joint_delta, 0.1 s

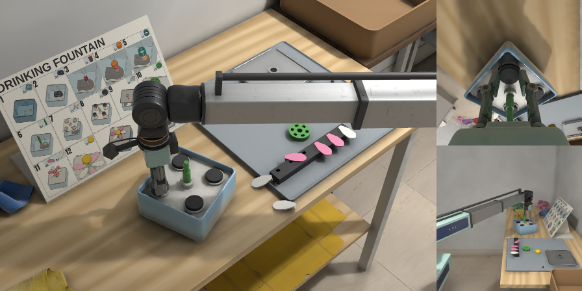R joints 37 92 279 279 0 -93 -12, 865 -607 102, 0 0 -100, -41 -91 0, 36. Torso joints 596. Base. Camera 1320 125 1109, -45 -52 -72, -76 65 0

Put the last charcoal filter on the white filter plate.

R500496500500501504500497 B500500500
